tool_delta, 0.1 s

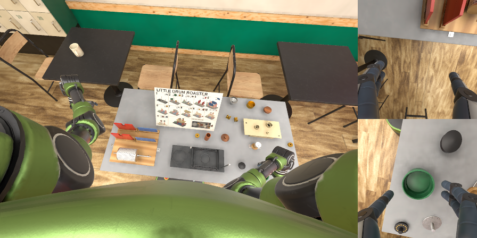R 522 956 62, 0 100 0, -29 0 96, 98, tips 0 -58 146, 12 57 147, -12 57 147. L -550 840 405, 0 100 0, -10 0 -100, 126, tips 0 75 145, 12 -74 147, -12 -74 147. Base. Camera 1019, 0 91 40, 100 0 0

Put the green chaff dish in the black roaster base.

R499501515500500500501t500500500i500500500m500500500 L500500500 B500500500
